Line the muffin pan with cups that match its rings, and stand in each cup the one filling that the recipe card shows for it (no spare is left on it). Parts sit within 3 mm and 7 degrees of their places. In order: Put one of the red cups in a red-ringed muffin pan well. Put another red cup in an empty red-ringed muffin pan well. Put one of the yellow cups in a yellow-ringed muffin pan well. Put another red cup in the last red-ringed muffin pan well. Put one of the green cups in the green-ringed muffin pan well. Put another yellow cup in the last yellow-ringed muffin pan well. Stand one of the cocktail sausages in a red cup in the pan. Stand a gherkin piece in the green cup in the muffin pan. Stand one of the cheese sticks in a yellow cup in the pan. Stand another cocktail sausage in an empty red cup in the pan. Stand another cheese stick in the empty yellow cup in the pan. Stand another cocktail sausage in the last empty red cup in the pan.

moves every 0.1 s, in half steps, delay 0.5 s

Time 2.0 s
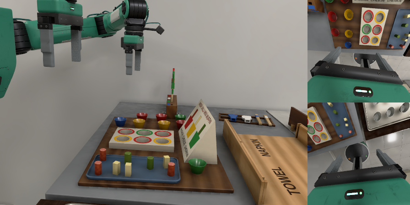C515 R450521398500600500482500402110e408481317 L483539492500600500483500401110e442496573

R472476481 L513560574500492500500
R487488491 L513562574501492498500e463520534
R495496496e497496500 L514564573501492498500
L512566569500492500500
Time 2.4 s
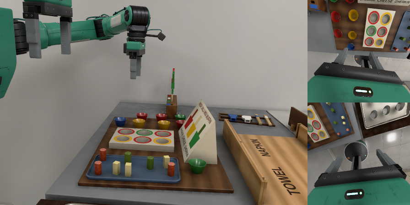C515 R444516393500600500482500402110e404480314 L485546500500600500486500401060e438499578

L510572562498492499500
L507578551501492498500
L504576538501492498500
L501562520
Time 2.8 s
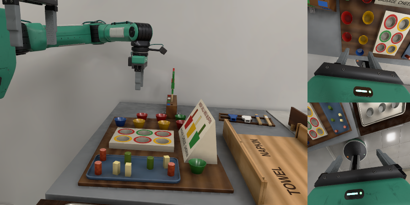C515 R439512390500600500483500402110e398479310 L488560516500600500492500400060e430505586

L501542508500498500500
L499522502
L498512499
hold
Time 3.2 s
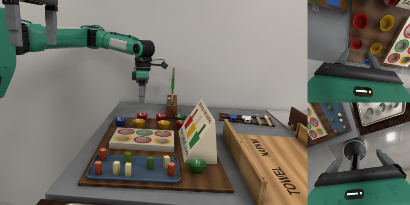C515 R439511390500600500482500402110e398478310 L490576529500600500498500400060e424510591

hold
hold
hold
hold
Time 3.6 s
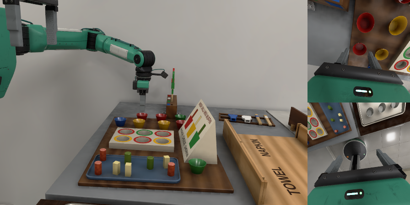C515 R439511390500600500482500402110e398478310 L491585531500600500499500400060e423513592

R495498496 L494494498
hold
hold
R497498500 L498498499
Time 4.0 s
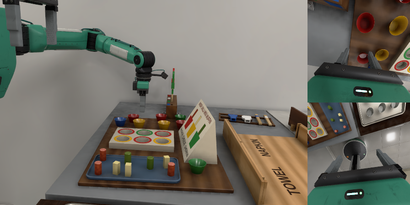C515 R439511390500600500482500402110e398478310 L491585531500600500499500400060e423514592

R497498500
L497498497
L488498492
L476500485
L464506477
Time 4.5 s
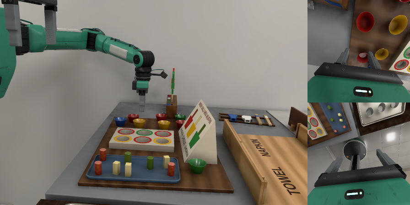C515 R438511390500600500482500402110e398478310 L490585531500600500499500400060e423513592

L458510472
L467516477
L479522485500500500497
L490524494
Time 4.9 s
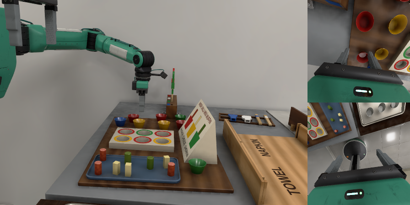C515 R438511390500600500482500402110e398478310 L490585530500600500499500400060e423513592

L495522496498500499497
L498512499
L497502500500500500497
hold
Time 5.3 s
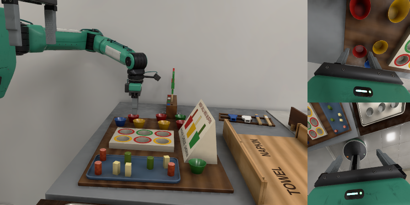C515 R438511390500600500482500402110e398478310 L483587525500600500499500400060e422514593

L498498499500500500497
hold
hold
L498484499
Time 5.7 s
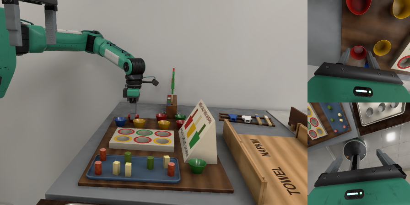C515 R438511390500600500482500402110e398478310 L481592525500600500499500400054e422516593

L498466496
L496446483e511480494
L493438462
L493452428
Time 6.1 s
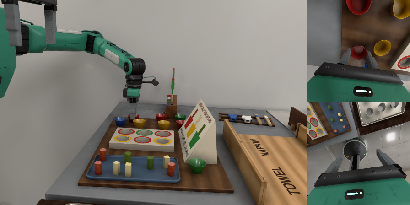C515 R438511390500600500482500402110e398478310 L481592525500600500499500400049e422516593

L491476403
L490490392
L490496389e574500432
L490498392e571498427
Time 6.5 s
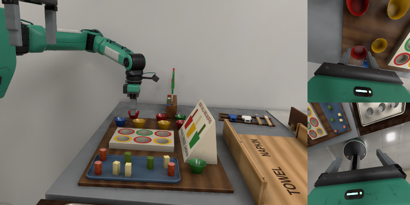C515 R438511390500600500482500402110e398478310 L481586523500600500499500400049e422514593

L490500399e563500427
L491506421
L495510448
L497510476
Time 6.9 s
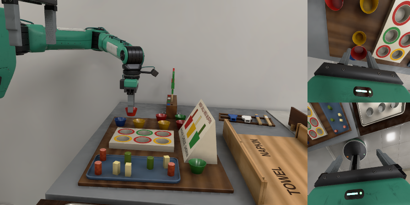C515 R438511390500600500482500402110e398478310 L480579504500600500499500400049e434512583

L497508495
hold
hold
hold
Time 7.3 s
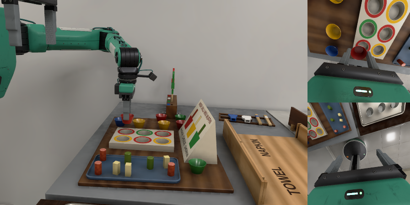C515 R438511389500600500482500402110e398478310 L479580483500600500499500400049e447512569

L499516502
L497534503
L497538503
L499530502
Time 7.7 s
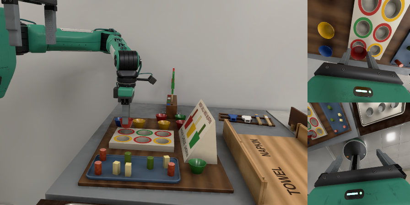C515 R438511390500600500482500402110e398478310 L478582480500600500499500400049e448514566

L499518502
L497510500501500498507
hold
L498500499500500500500
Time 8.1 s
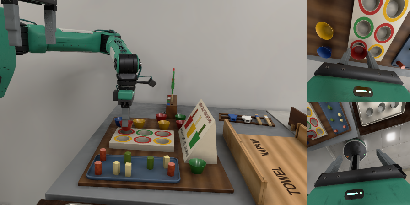C515 R438511389500600500482500402110e398478310 L478586480500600500499500400049e448515566

hold
L497498500
hold
hold
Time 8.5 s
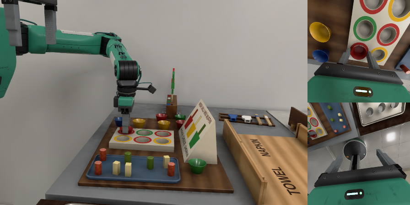C515 R438511390500600500482500402110e398478310 L478591481500600500499500400056e448518566

hold
hold
hold
L499500502
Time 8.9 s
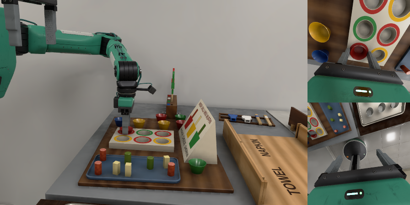C515 R438511390500600500482500402110e398478310 L478591481500600500499500400056e448518566

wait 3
L497484500
L500470503500500500504
L514460523e492478512
L529458549e481474528
L544470572
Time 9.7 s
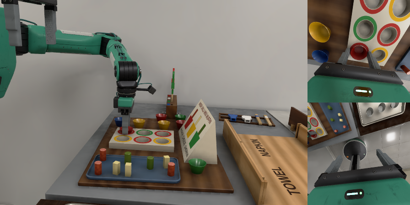C515 R438511390500600500482500402110e398478310 L478591481500600500499500400056e448518566

L553488585
L561496592
L561498592
L559498591e480494523
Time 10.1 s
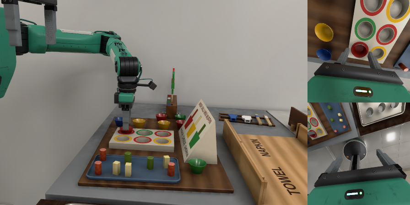C515 R438511389500600500482500402110e398478310 L480586483500600500499500400060e447515568

L556498591
L558498589
L555500584
L542506565
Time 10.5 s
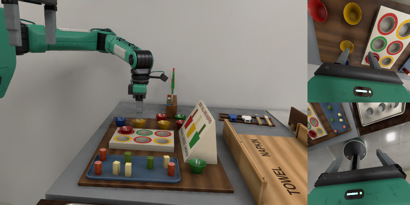C515 R438511390500600500482500402110e398478310 L491582500500600500499500400060e441514576

L526510541
L511510518
L502506504
L497502500500498500500
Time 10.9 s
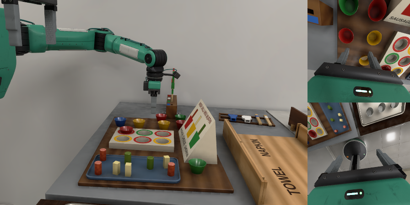C515 R438511390500600500482500402110e398478310 L505582520500600500499500400060e436513581

hold
hold
L497498497
L497500497
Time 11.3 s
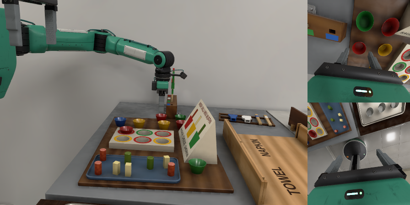C515 R438511390500600500482500402110e398478310 L512585531500600500499500400060e436515582

L500514497
L501530496500500500497e508508491
L500532497e508508491
L498524499501500498497e505508494
L497512497e504506495
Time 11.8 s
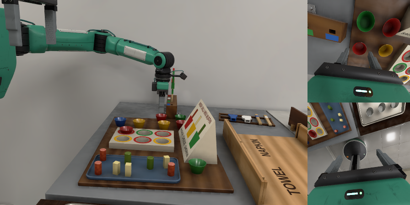C515 R438511390500600500482500402110e398478310 L511585531500600500500500400060e436515582

L497500497500500500497e503500497
L498496499
L498498499500500500497
L498498499
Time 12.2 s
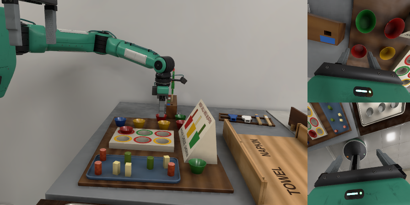C515 R438511390500600500482500402110e398478310 L512590530500600500500500400057e436516581

L497498500500500500497
hold
hold
L498484499500500500496
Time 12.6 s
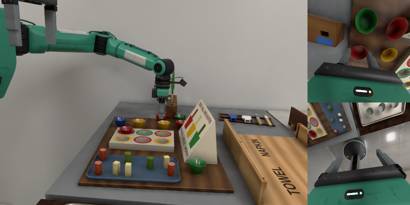C515 R438511390500600500482500402110e398478310 L512592530500600500500500400051e437516580

L497468497500500500508
L493450486
L491440471
L484450444
L475470418
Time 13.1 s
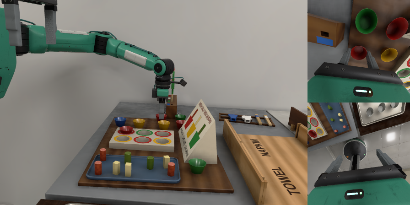C515 R438511390500600500482500402110e398478310 L512592530500600500500500400048e437516580

L473488406e533492468
L474496404e534492461
L473498406
L472498404
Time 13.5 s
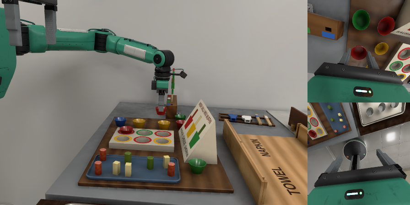C515 R438511390500600500482500402110e398478310 L511582526500600500501500400049e437514581

L473498406
L473498406e538500446
L473498406e537498442
L473498406e537500439
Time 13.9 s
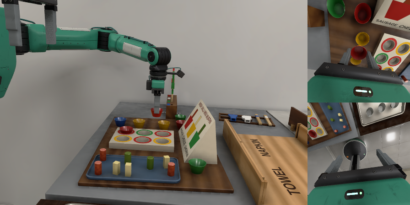C515 R438511390500600500482500402110e398478310 L505580506500600500500500400049e442512574

L473500408e534504437
L475500415e531502440
L480504438e521504454
L489510461e513508469
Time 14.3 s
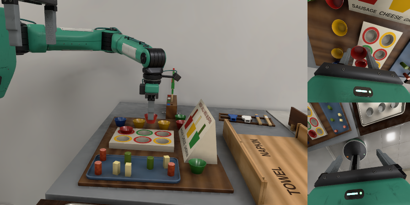C515 R438511390500600500482500402110e398478310 L500579485500600500500500400049e450512564

L493510484e507510482
L497508497
hold
hold
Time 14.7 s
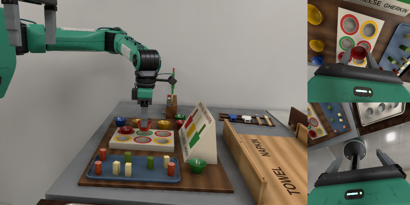C515 R438511389500600500482500402110e398478310 L495580466500600500500500400049e457512551

hold
L500516500
L500532500
L499536502
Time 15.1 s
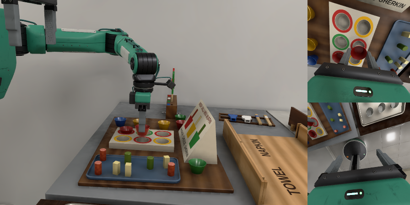C515 R438511389500600500482500402110e398479310 L494582463500600500500500400049e459513547

L499530502
L497520500
L497508500500500497510
L497502500498500499508
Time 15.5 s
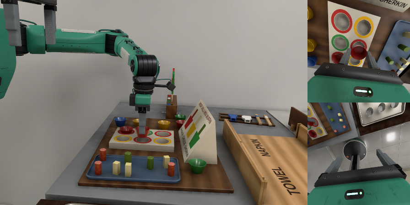C515 R438511389500600500482500402110e398479310 L494585462500600500500500400049e459514547

L499500502500500500500
hold
hold
hold
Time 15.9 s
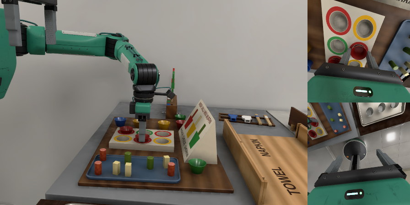C515 R438511390500600500482500402110e398479310 L494591462500600500500500400050e459518546

L497484500
L499470504500500500504
L507460519
L516460540
L526472562e484482537
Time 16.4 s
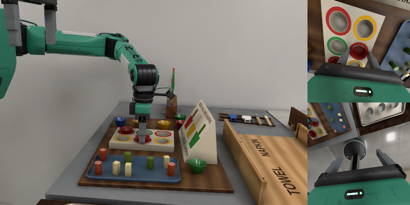C515 R438511389500600500482500402110e398479310 L494591463500600500500500400057e459518546

L533488578500502500500
L536496587
L536498587
L538498585
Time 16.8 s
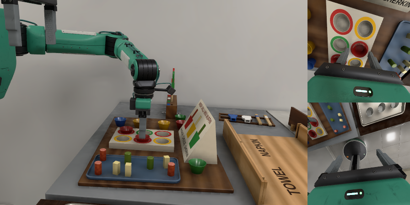C515 R438511389500600500482500402110e398479310 L495586464500600500500500400061e458516548

L536498584e481500531
L533500581e482494530
L530500573
L522504554
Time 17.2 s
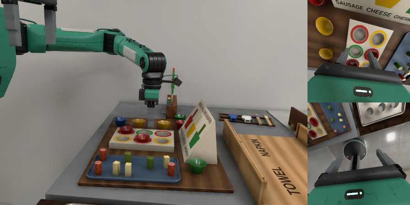C515 R438511390500600500482500402110e398478310 L502582480500600500499500400061e454514558

L515508534
L505510515
L500508503
hold
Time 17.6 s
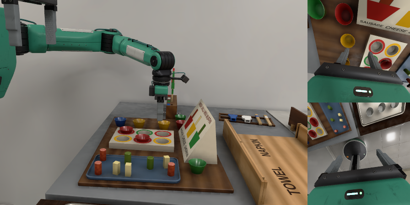C515 R438511390500600500482500402110e398479310 L510583498500600500499500400061e449513566

hold
hold
hold
L498514499
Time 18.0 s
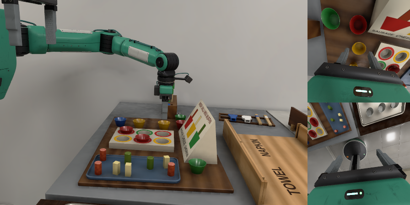C515 R438511390500600500482500402110e398479310 L514585507500600500499500400061e447514569

L498530496500500500497
L497532497
L497524500500500500497
L499512502
L497502500500500500497
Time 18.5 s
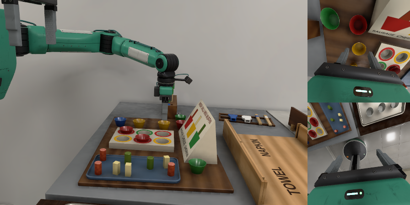C515 R438511390500600500482500402110e398479310 L514585507500600500499500400061e447515569

hold
L498498499500500500497
hold
L497498500500500500497
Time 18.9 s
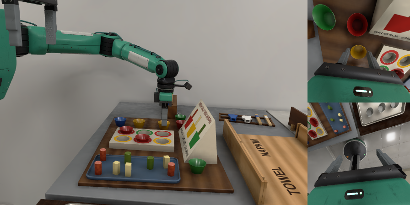C515 R438511390500600500482500402110e398479310 L514592506500600500499500400055e447518568

hold
hold
hold
L498484499
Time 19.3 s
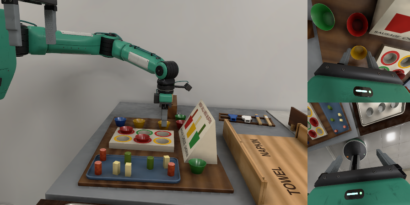C515 R438511390500600500482500402110e398479310 L514592506500600500499500400049e447518568

L498468496
L496446483
L494436464
L493450431e527478463
L491474403e538488440
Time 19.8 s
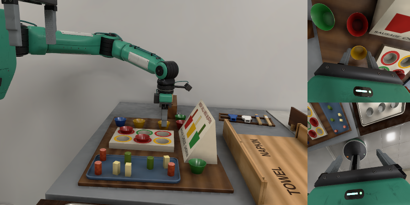C515 R438511390500600500482500402110e398479310 L514592506500600500499500400049e447518568

L492490390e541496427
L490498389e541502422
L490498392e538502419
L491500400e531504424
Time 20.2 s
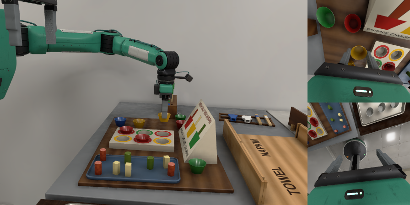C515 R438511390500600500482500402110e398479310 L514581501500600500499500400049e448515567

L493504423e524506439
L493510449
L494510476
L497510495
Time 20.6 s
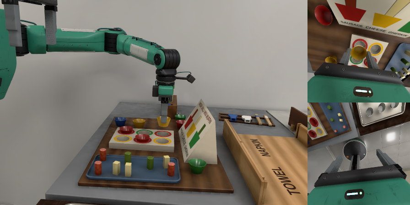C515 R438511389500600500482500402110e398479310 L512579477500600500499500400049e456513552

L499504502498500499500
hold
hold
hold
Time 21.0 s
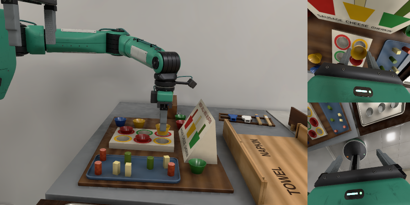C515 R438511389500600500482500402110e398479310 L511581462500600500499500400049e461513540

L500516503
L503534503
L502538501
L500530500
L497518500
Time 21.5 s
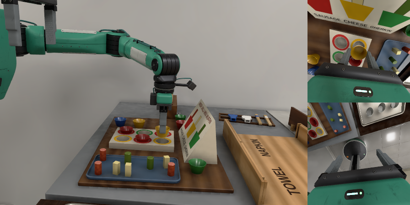C515 R438511389500600500482500402110e398479310 L511582462500600500499500400049e461514539

L497508500500500500508
L497504500
hold
hold
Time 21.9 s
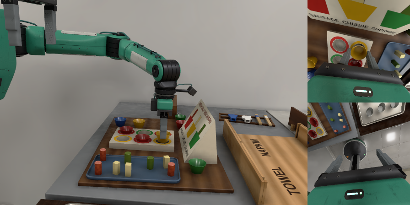C515 R438511389500600500482500402110e398479310 L512588462500600500499500400049e462517538

hold
L497484500
L499470504500502500504
L506460521500512500500e499478507
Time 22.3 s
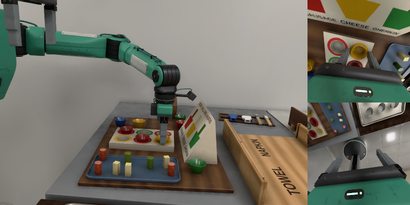C515 R438511389500600500482500402110e398479310 L512591462500600500499500400057e462519538

L514458541500522500500
L523470559500530500500
L527488570500532500500
L531496574500532500500
